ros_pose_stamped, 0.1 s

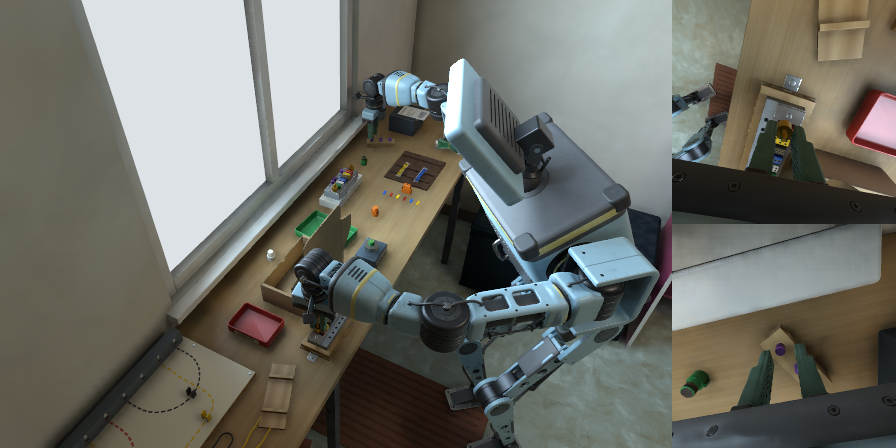R 234 -852 832, 0 -1 -100, -66 -75 0, 25. L 630 37 873, -1 0 -100, 81 -58 -1, 18. Base. Camera 756 835 1941, -16 -73 -67, -97 22 -1
right_pose: {position: {x: 0.2340, y: -0.8519, z: 0.8323}, orientation: {x: 0.936, y: -0.352, z: 0.004, w: 0.003}}
right_gripper: {position: 0.0254}
left_pose: {position: {x: 0.6302, y: 0.0374, z: 0.8728}, orientation: {x: -0.889, y: -0.457, z: 0.005, w: 0.003}}
left_gripper: {position: 0.0178}
base: {forward: 0.0000, left: 0.0000, turn_left: 0.000}

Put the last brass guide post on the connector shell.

right_pose: {position: {x: 0.2341, y: -0.8517, z: 0.8324}, orientation: {x: 0.936, y: -0.352, z: 0.004, w: 0.003}}
left_pose: {position: {x: 0.6341, y: 0.0342, z: 0.8578}, orientation: {x: -0.889, y: -0.457, z: 0.004, w: 0.003}}
left_gripper: {position: 0.0000}
base: {forward: 0.0001, left: 0.0000, turn_left: 0.000}
